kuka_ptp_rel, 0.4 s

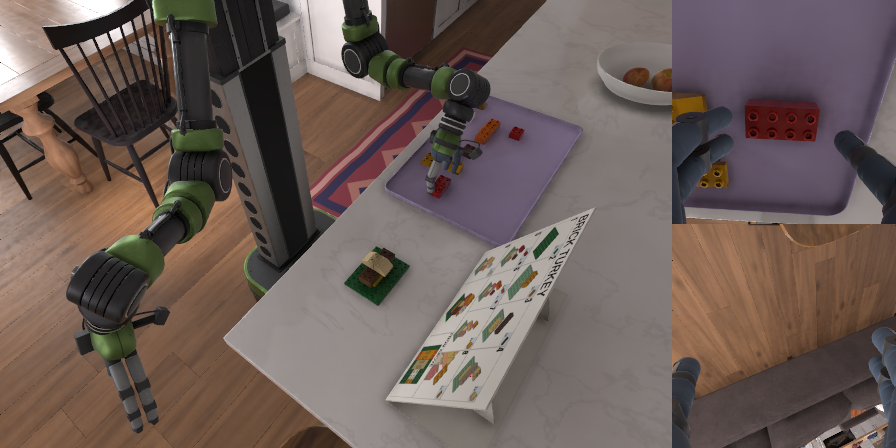R joints 55 29 88 -32 -115 -54, 387 -744 184, 27 -40 -88, 94 -6 32, 126, tips 0 -75 146, 12 74 147, -12 74 147. L joints -10 6 99 39 -95 108, 494 74 50, 0 0 -100, 1 -100 0, 78, tips 0 48 146, 12 -47 147, -12 -47 147. Torso joints 764. Base. Camera 827 -682 872, -43 45 -78, 78 63 -7

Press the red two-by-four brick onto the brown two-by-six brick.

L: PTP_REL {A1 0.10, A2 -0.38, A3 -2.02, A4 -0.23, A5 2.42, A6 -0.83}
L: GRIP(78.2)
